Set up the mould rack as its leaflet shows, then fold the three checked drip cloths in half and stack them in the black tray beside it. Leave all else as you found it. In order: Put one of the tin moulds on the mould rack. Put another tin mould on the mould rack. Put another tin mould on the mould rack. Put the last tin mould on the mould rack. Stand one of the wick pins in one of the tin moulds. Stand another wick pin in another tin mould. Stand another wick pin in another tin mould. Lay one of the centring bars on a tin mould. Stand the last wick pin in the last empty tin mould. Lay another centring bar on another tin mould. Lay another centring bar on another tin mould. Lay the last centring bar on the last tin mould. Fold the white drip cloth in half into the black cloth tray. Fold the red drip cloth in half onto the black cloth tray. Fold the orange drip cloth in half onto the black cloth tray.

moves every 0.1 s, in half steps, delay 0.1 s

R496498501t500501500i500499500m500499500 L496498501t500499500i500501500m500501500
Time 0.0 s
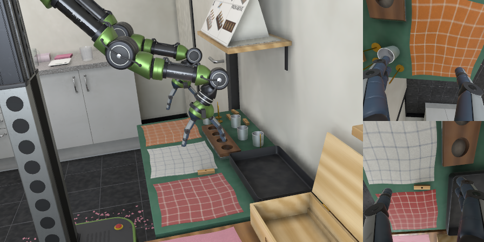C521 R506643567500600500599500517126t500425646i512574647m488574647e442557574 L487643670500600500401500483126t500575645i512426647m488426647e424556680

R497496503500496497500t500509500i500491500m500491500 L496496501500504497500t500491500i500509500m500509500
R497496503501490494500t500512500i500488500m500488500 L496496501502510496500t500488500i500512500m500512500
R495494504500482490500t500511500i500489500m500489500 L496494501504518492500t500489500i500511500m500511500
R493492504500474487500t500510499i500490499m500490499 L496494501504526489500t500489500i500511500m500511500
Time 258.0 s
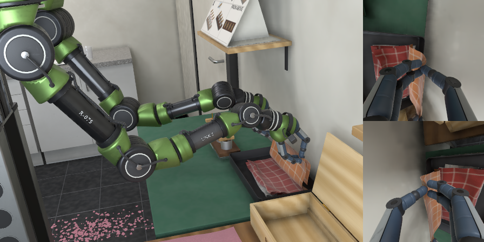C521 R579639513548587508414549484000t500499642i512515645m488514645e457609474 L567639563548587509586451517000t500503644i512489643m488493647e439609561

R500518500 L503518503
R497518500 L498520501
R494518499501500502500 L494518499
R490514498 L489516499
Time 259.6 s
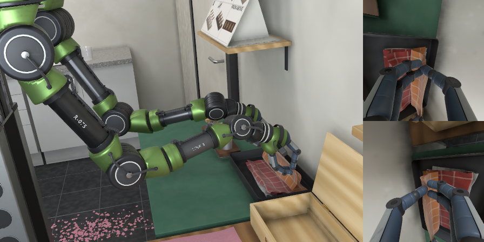C521 R572647512547588508414548485000t500499642i512515645m488514645e450613472 L559647562548587508586451516000t500503644i512489643m488493647e431613561

hold
R497498500
hold
R497498500
R496500498 L497500500
R493504498 L493502501498500501500
R487508497498500501500 L489508499
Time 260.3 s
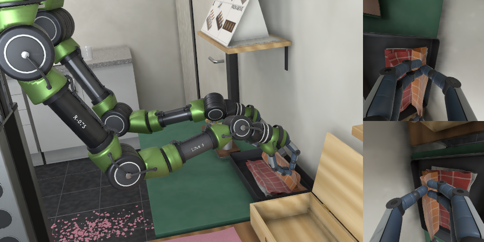C521 R571647512547588508414548485000t500499642i512515645m488514645e449613472 L559648562548587508586451516000t500503644i512489643m488493647e431613561

R482512497 L483512498500498503500
R479516496498500504500 L479516496501498504500
R478518495 L476518496499498506500
R478518495498500504500 L476518496499500506500
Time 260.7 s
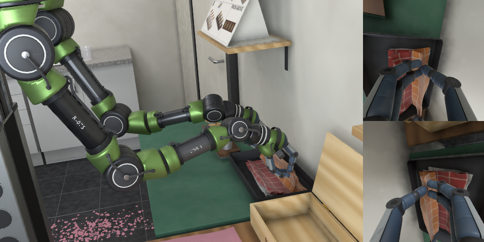C521 R569650511546588508413547484000t500499642i512515645m488514645e447614471 L557650562546588508587453517000t500503644i512489643m488493647e429614561

R479518496499500506500 L479520496499500506500
R479520496499500506500 L480520498499500506500
R479522496499500506500 L480522498498500507500
R479522496498500507500 L480522498498500507500
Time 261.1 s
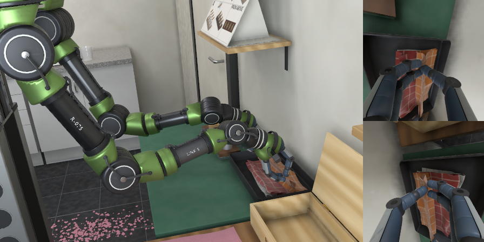C521 R566653511544590507412544484000t500499642i512515645m488514645e446615471 L554653561543590508588456517000t500503644i512489643m488493647e427615561

R479520496498500507500 L482522497498500507500
R482518497498500507500 L483520498498500507500
R485516497499500506500 L486516499499500506500
R489512499 L489512499499500506500
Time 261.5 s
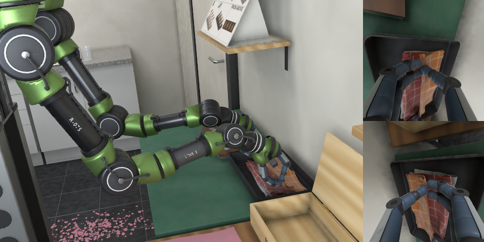C521 R563657510540591506410541484000t500499642i512515645m488514645e444616470 L551657561540591507590460518000t500503644i512489643m488493647e426615561

R493506498500500503500
hold
hold
hold
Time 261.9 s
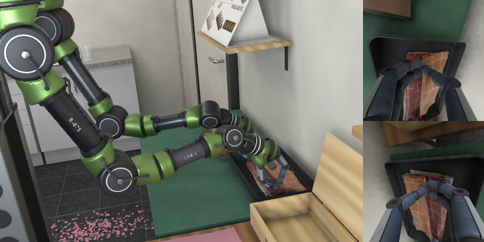C521 R562658510539592506409539484000t500499642i512515645m488514645e444616470 L550658560538592507591461518000t500503644i512489643m488493647e426615561

R496498498 L497498500
R493498498501500502500 L494496499
R489496499500500503500 L492496499500500503500
R486496499501500504500 L487496497
R485496497499500506500 L486496499
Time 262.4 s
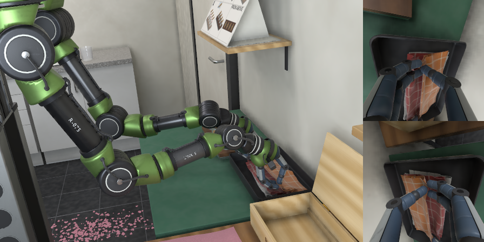C521 R561658510538592506409538484000t500499642i512515645m488514645e444616470 L549658560537593506591462518000t500503644i512489643m488493647e426616561

R485498497499500506500 L483498498501500504500
R483498495499500506500 L483498498499500506500
R482498497498500507500 L485498497498500507500
R482500497498500507500 L485500497498500507500
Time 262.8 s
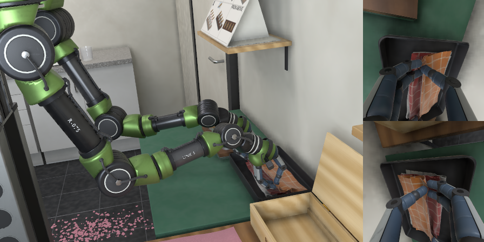C521 R558658509535594506408535484000t500499642i512515645m488514645e443616470 L547658560535594506592465518000t500503644i512489643m488493647e425616561

R483500498499500508500 L486500499498500507500
R486500499 L487500500499500506500
R490500498499500506500 L490500500499500506500
R493500498
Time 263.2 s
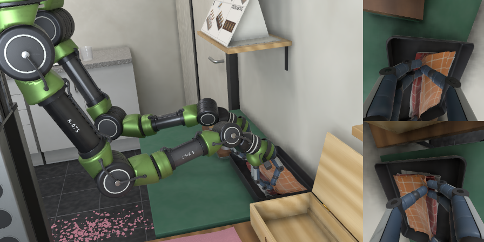C521 R556658509531595506407531483000t500499642i512515645m488514645e442617469 L545658560532595505593468518000t500503644i512489643m488493647e425616561

R496498498i500493498
hold
L497498500
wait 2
R500500500 L500500500
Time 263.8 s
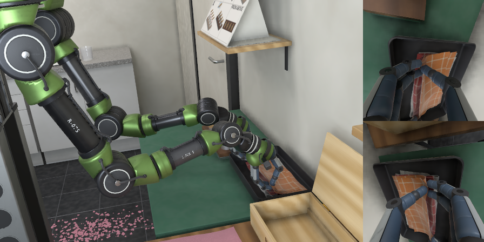C521 R556658509530595505406531483000t500499642i512515645m488514645e443617469 L545658559531595505593469518000t500503644i512489643m488493647e425616561

R503500500500500497500 L503500500502500499500
R506502501 L506502501500500497500
R508502501502500496500 L507502502502500496500
R510502502501500494500 L508504501
R510502502 L510502502502502496500
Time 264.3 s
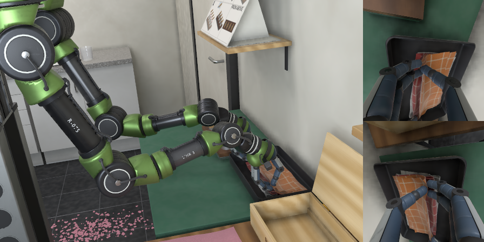C521 R557659509531595506407532483000t500499642i512515645m488514645e443616470 L546659560532595506593468518000t500503644i512489643m488493647e425616561

R508504501 L508502501
R507502502500500497500 L507502502500500497500
L504500502500500497500
hold
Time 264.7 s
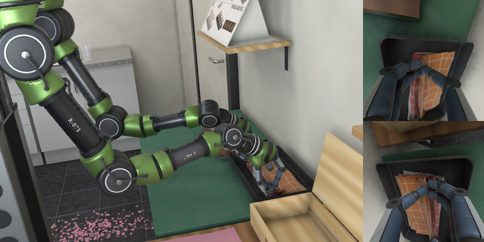C521 R559659509533594506407534483000t500499642i512515645m488514645e444616470 L547660560533594506593466518000t500503644i512489643m488493647e426615561

hold
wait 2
R499494498500500497500 L498494501500500497500
R502488499502500496500 L500486500
R503478500502500493500 L501478502501500494500
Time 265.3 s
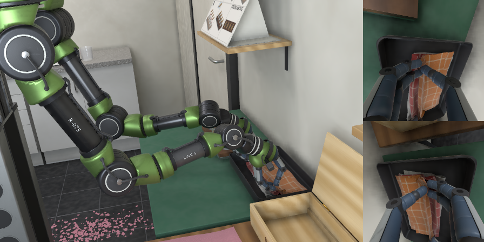C521 R559659509534594506408535483000t500499642i512515645m488514645e443616470 L548659560534594506592465517000t500503644i512489643m488493647e426616561

R506470501501500492500 L503470500501500492500
R508466501501500492500 L506466501501500492500
R510464502501500492500 L510464502502498490500
R513464503502500490500 L513464503502498490500
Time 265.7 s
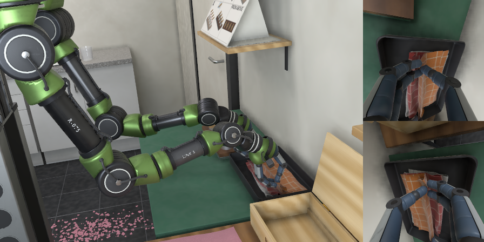C521 R560655510538592507409538484000t500499642i512515645m488514645e443616470 L549655560538592506591462517000t500503644i512489643m488493647e425616561

R515464503502500490500 L515464503502500490500
R518466503501500492500 L517464505501500492500
R520466502501500492500 L519464505501500492500
R521468504501500492500 L522466505501500492500
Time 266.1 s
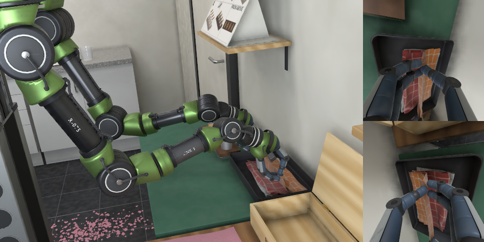C521 R563649510542590507411543484000t500499642i512515645m488514645e444616470 L551649561542590508589457517000t500503644i512489643m488493647e427615561

R524468504 L522468505
R525468503501500494500 L524470504501500494500
R527470504501500494500 L525470505501500494500
R527472504 L527472504
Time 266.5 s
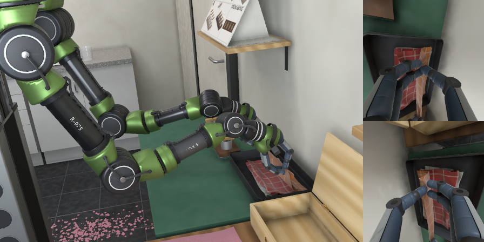C521 R567644511546589508413546484000t500499642i512515645m488514645e447614471 L555645561546589508587454517000t500503644i512489643m488493647e429614561

R528472506502500496500 L528472506501500494500
R528474506502500496500 L528476506
R529478504 L531478506
R529482504500500497500 L531480506
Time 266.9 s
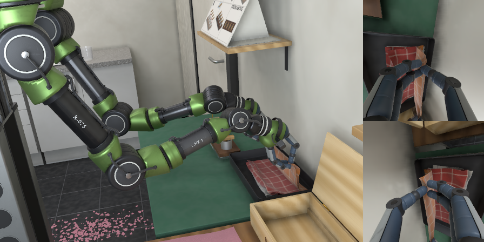C521 R572640512547588509414548485000t500499642i512515645m488514645e451612472 L560640562548587508586452517000t500503644i512489643m488493647e434612561

R529486504 L531484506
R527488504 L525488505
R521490504 L519492505
L513494503
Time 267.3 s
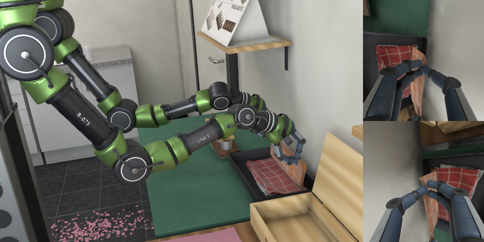C521 R577638512548587509414549485000t500499642i512515645m488514645e455610474 L565638563548587508586451517000t500503644i512489643m488493647e438609561

hold
hold
hold
hold
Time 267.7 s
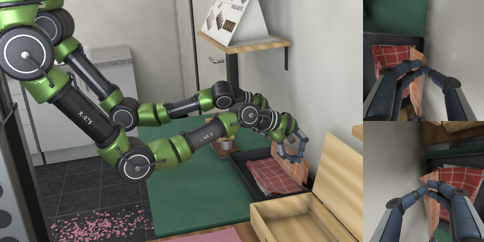C521 R578638513548587509414549485000t500499642i512515645m488514645e456610474 L567638563548587508586451517000t500503644i512489643m488493647e439609561

hold
hold
hold
hold
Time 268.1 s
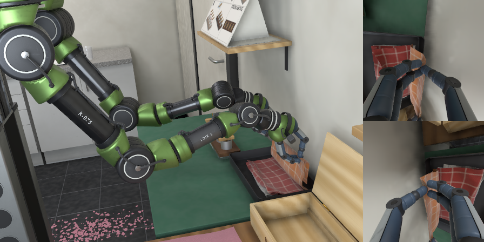C521 R578638513548587509414549485000t500499642i512515645m488514645e456610474 L567638563548587508586451517000t500503644i512489643m488493647e439609561

hold
hold
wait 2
R501502502 L498502501
R504508502 L501506502
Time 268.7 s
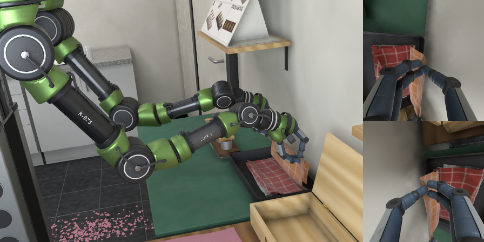C521 R578638513548587509414549485000t500499642i512515645m488514645e456610474 L567638563548587508586451517000t500503644i512489643m488493647e439609561

R506514501 L503514500
R506520501 L503518500
R502522499 L500522500
R496520498 L497522500
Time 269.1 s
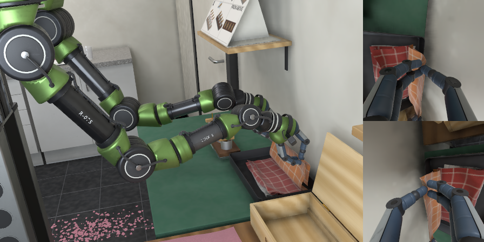C521 R579640513548587509414549485000t500499642i512515645m488514645e457609474 L567640563548587508586451517000t500503644i512489643m488493647e439609561

R487518497 L489518499
R482514497 L483516498
R476512496498500501500 L477512498
R473512496 L475510497
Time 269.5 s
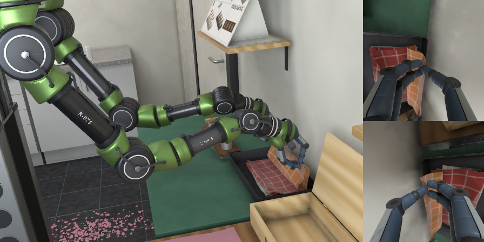C521 R578644513548587508414549485000t500499642i512515645m488514645e455610473 L566644563548587508586451517000t500503644i512489643m488493647e437610561

R473512496 L473510496501500502500
R473512496 L475510495
R475512495500500503500 L475512495500500503500
R476512496 L476512496
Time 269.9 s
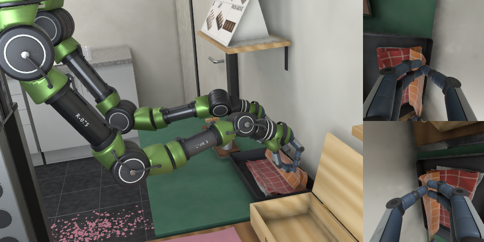C521 R574646512548588508414548484000t500499642i512515645m488514645e451612472 L562646563547588509586452517000t500503644i512489643m488493647e434612561

R476512496501500504500 L476512496500500503500
R476516496499500506500 L476514496500500503500
R478516495499500506500 L476516496499500506500
R479516496499500506500 L479514496499500506500
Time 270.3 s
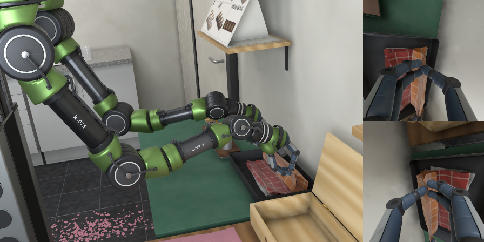C521 R570648511545589508413546484000t500499642i512515645m488514645e449614472 L559648562546588508587453517000t500503644i512489643m488493647e431613561

R479516496499500506500 L480516498499500506500
R479516496498500507500 L480516498499500506500
R479518496 L477518498499500506500
R479518496498500507500 L479518496498500507500
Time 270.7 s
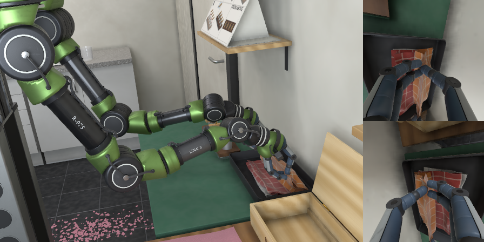C521 R567651511542590507411543484000t500499642i512515645m488514645e447614471 L556651561543590508588456517000t500503644i512489643m488493647e430614561

R479518496 L479518496498500507500
R479516496498500507500 L482516497498500507500
R479516496499500506500 L482518497499500506500
R478516495498500507500 L480518498499500506500
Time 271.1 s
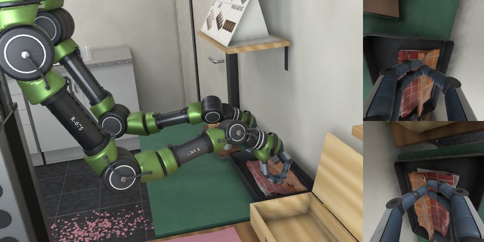C521 R564654510539592507410540484000t500499642i512515645m488514645e446615471 L553654561540591507590460518000t500503644i512489643m488493647e428615561

R478516495498500507500 L480518498499500508500
R476514496498500507500 L480516498499500508500
R479510496499500506500 L483514498499500508500
R482508497499500506500 L483512498
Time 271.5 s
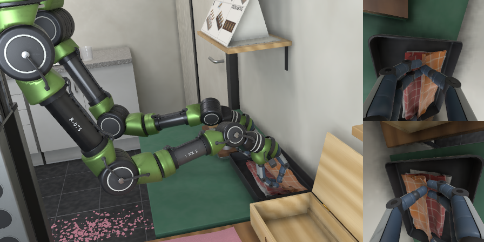C521 R560657510536593506408536483000t500499642i512515645m488514645e444616470 L550657560536593507591463518000t500503644i512489643m488493647e427615561

R487504497 L489506499498500504500
hold
hold
hold
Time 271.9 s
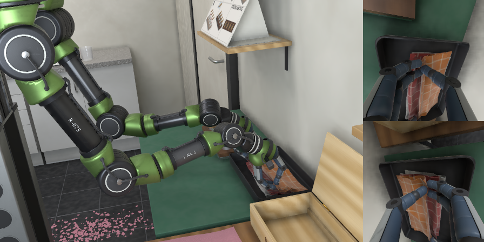C521 R559658509534594505408534483000t500499642i512515645m488514645e444616470 L548658560534594506592466518000t500503644i512489643m488493647e427615561

R496498498 L497498500
hold
R493498498501500502500 L494500499501500502500
R493498498 L494500499
R493498498 L494500499
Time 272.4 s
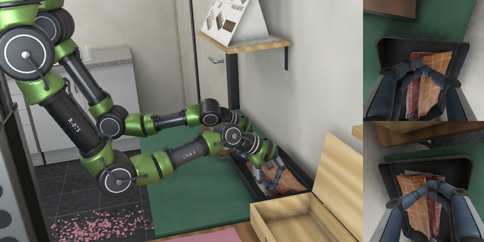C521 R558658509533594506407534483000t500499642i512515645m488514645e443616470 L548658560533594506592466518000t500503644i512489643m488493647e427615561

L494498499
R496498498
hold
hold
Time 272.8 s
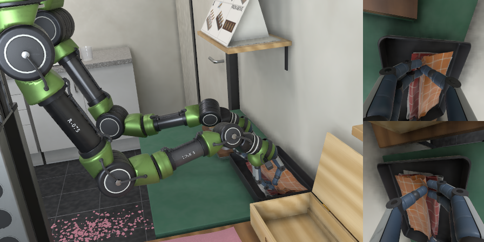C521 R558658509533594506407534483000t500499642i512515645m488514645e443616470 L548658560533594506592466518000t500503644i512489643m488493647e426615561

hold
Rt500507497i500494498 Lt500490495i500501500
R497498500t500498500i500498499m500497499 Lt500499498i500497501m500505497
Rt500485503i500504501m500505501 Lt500513501i500492502m500492499
Rt500478503i500508501m500509501 Lt500520502i500489503m500485499
Rt500479503 Lt500522502m500483499
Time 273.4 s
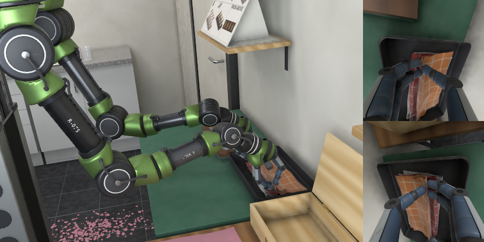C521 R557658509533594506407534483012t500488644i512517646m488517646e443616469 L548658560533594506592466518010t500512644i512483645m488488646e426615561

Rt500488501i500506501m500506501 Lt500513501m500488500
Lt500505500
hold
L497498500i500499500
hold
R497496500 L497496500
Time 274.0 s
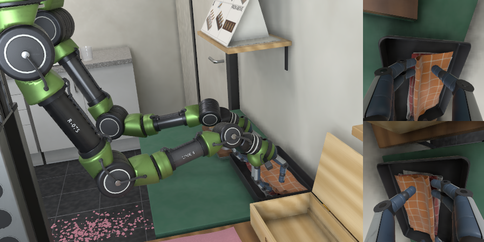C521 R557658509533594506407534483030t500476645i512523647m488523646e443617469 L547658560533594506592466518031t500525645i512477647m488477646e426615561

L497496500
R496494498 L496494498
R494492499 L494492499498500501500
R492490499500500503500 L492490499
R489486499 L489486499500500503500
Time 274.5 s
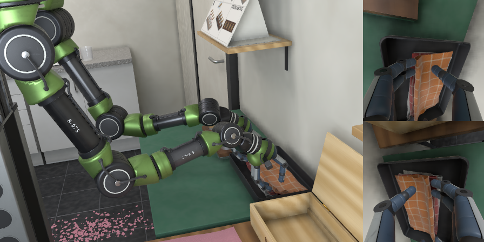C521 R557657509533594506407533483030t500476645i512523647m488523646e442617469 L547658560533594506593467518031t500525645i512477647m488477646e426616561

R486482499498500504500 L487482497500500503500
R483478498498502504500 L486476499498500504500
R482474497499502506500 L485474497499500506500
R480472498499500506500 L483470498499500506500
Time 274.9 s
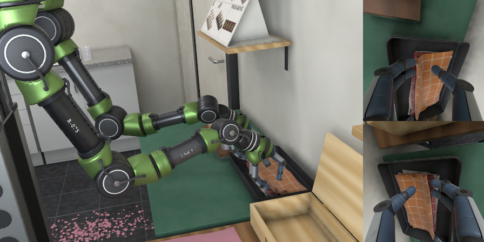C521 R555655509531595505406531484030t500476645i512523647m488523646e442617469 L545655560531595505593468518031t500525645i512477647m488477646e426616561

R479468496499500506500 L483468498499500506500
R479466496499500506500 L483466498498500507500
R482466497499500506500 L485466497498500507500
R485470497499500506500 L487468497498500507500
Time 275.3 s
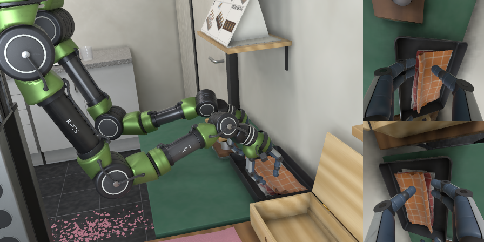C521 R552650508528596505405528484030t500476645i512523647m488523646e441617469 L543650559528596505594472518031t500525645i512477647m488477646e426616561

R487478497499500506500 L490476498
R492486499 L493484498
R494492499
L497496500
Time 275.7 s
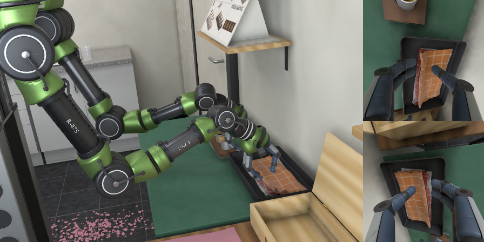C521 R550647508525597505405526484030t500476645i512523647m488523646e442617469 L541647559525597504595474518031t500525645i512477647m488477646e426616561

hold
hold
R492496499t500494500i500506500m500506500 L490496500501500502500t500506500i500493500m500494500
R483492498498500501500t500486500i500514500m500515500 L483492498t500514500i500485500m500485500
R472488494t500478500i500522500m500522500 L472488497500500503500t500522500i500477500m500478500
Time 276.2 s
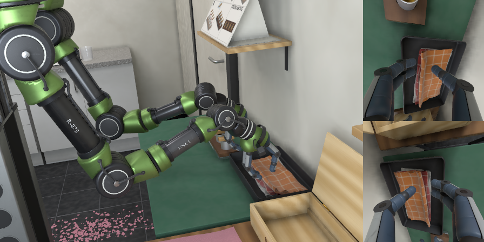C521 R550646508525597505405525484035t500473646i512525647m488525647e441617469 L541646559525597504595475518036t500527645i512474647m488474646e426616561

R464486494498500504500t500474500i500526500m500527500 L463486496498500504500t500526500i500474500m500474500
R455484493499498506500i500520500 L454484494499498506500t500519500
R448480493498498507500 L447482495499498506500
R445478493498498507500 L442478493499498506500
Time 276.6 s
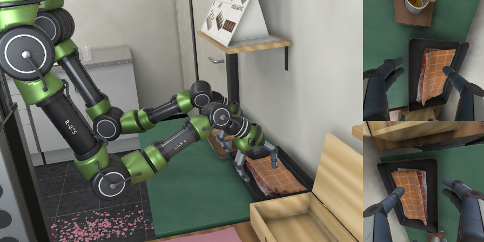C521 R544644507523597504404523483087t500447646i512551647m488552647e438618468 L535644558523597504595477519088t500553646i512448647m488448647e422617561

R442480493498500507500 L440478493498500507500
R441480491498500507500 L440478493499500508500
R440480493498500507500 L440480493499500508500
R440480493498500507500 L440480493499500508500
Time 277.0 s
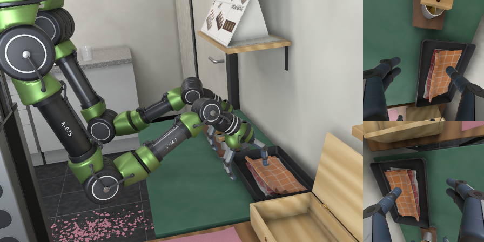C521 R535641505519598503404520482091t500445646i512554647m488554647e433620466 L526641557519598504596480519092t500555646i512446647m488446646e417619561

R438482494499500506500 L438482494
R437484492499500506500 L438482494499500506500
R437484492499500506500 L437484492499498506500
R437484492498500507500 L437484492499498506500
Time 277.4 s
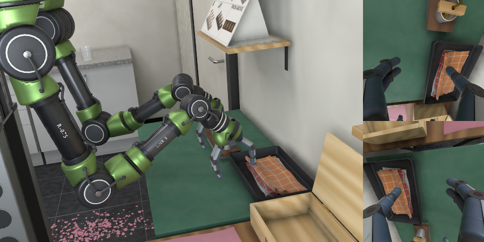C521 R525638504516599502403517482091t500445646i512554647m488554647e427621464 L516638556516599503597484519092t500555646i512446647m488446646e411621561

R438486494498500507500 L437486492498498507500
R438486494499500506500 L437486492
R438486494499500506500 L437486492499500506500
R440486493499500506500 L437486492499500506500
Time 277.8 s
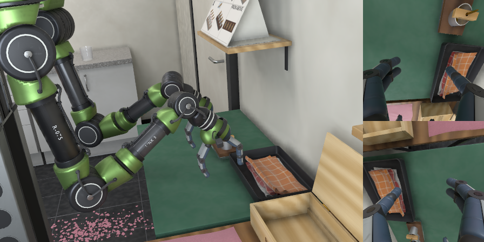C521 R516636503513599502403513482091t500445646i512554647m488554647e422622462 L506636555513599502597487520092t500555646i512446647m488446646e405622562

R441486494499500506500 L440486493499500506500
R445488496499500506500 L445488493499500506500
R451488496499500506500 L451490494499500506500
R461490496 L459492495
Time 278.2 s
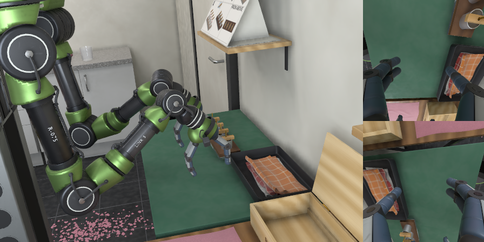C521 R506634502511599502402511482091t500445646i512554647m488554647e418623460 L497634554510599502597489520092t500555646i512446647m488446646e399622563

R469492497 L466492497
R479496496
R487498497
hold
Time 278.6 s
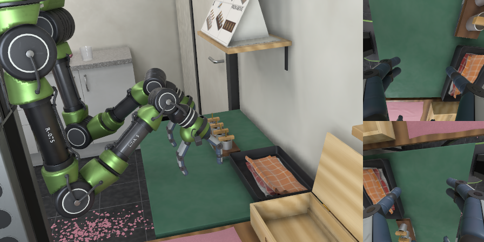C521 R502633502509600501402509482091t500445646i512554647m488554647e416623459 L492633553509600502597491521092t500555646i512446647m488446646e397623563

hold
hold
hold
hold
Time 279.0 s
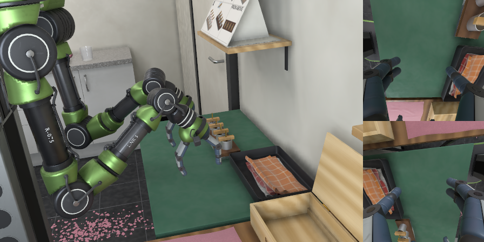C521 R502633502509600501402509482091t500445646i512554647m488554647e416623459 L492633553509600502597491521092t500555646i512446647m488446646e397623563

hold
hold
hold
hold
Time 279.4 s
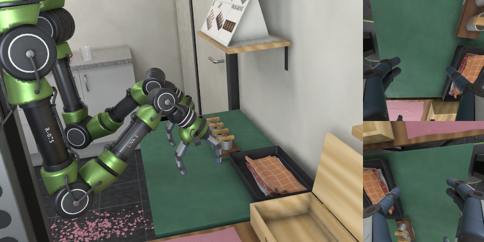C521 R502633502509600501402509482091t500445646i512554647m488554647e416623459 L492633553509600502597491521092t500555646i512446647m488446646e397623563

done
